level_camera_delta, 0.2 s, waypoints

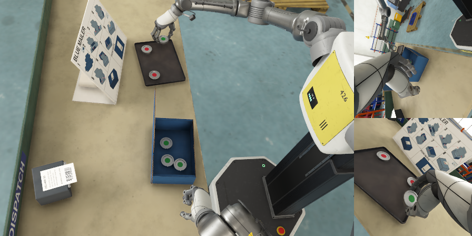R 55 1087 1166, 0 100 1, -91 0 -42, 46, tips 13 18 134, 26 80 135, 7 81 135, -11 46 61. L 144 990 291, -45 88 12, -26 0 -96, 36, tips 14 -25 134, 25 -77 136, 7 -77 135, -10 -43 72. Base. Camera 1141, 10 84 54, 99 -11 0

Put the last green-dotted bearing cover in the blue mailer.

R502475489500499500486t502522496i499489498m499489498r500500500 L500500500500499499501t500500500i500501500m500501500r500500500 B500500500
